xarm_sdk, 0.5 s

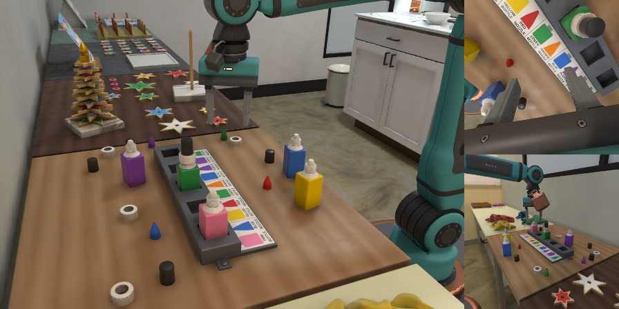R 630 82 166, 1 0 -100, 98 -20 1, 59. Base. Camera 717 821 454, -11 -89 -44, -99 12 2
arm.set_servo_cartesian([630.3, 81.7, 166.1, 179.7, -0.1, 78.6])
arm.set_gripper_position(460)
base.move(0.0, 0.0, 0.0)

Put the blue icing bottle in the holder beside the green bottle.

arm.set_servo_cartesian([511.5, 43.8, 142.6, 180.0, -0.3, 88.1])
